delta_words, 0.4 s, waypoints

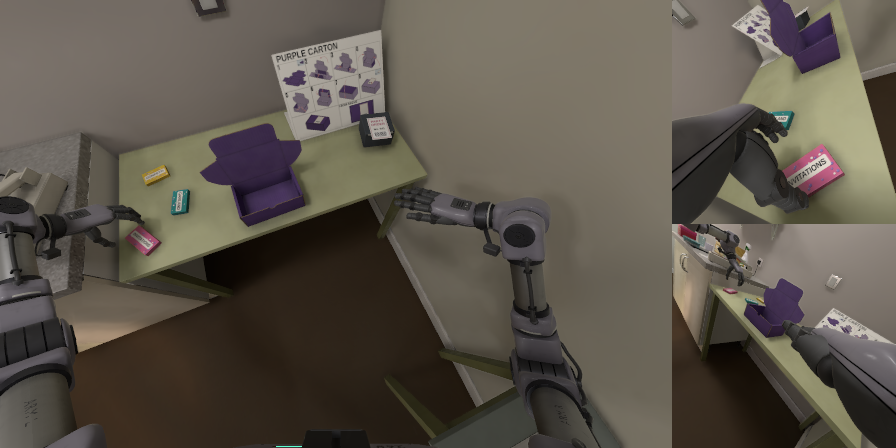R 237 566 247, -31 95 1, -77 -25 59, 29, tips 56 104 74, 30 143 97, 5 153 102, -20 145 97, -44 123 85. L -655 646 261, 0 100 0, -56 0 -83, 81, tips 15 1 124, 25 -94 125, 5 -95 125, -15 -95 121, -38 -93 107. Base. Head 0 66. Camera 1511, 0 91 41, 100 0 0

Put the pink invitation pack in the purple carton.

R right 0 close 1t500500500i500499500m500500500r500500500l500501500 L right 2 down 70 near 3 ccw 1 close 1t500500500i500500500r500500500l500500500 B500500500
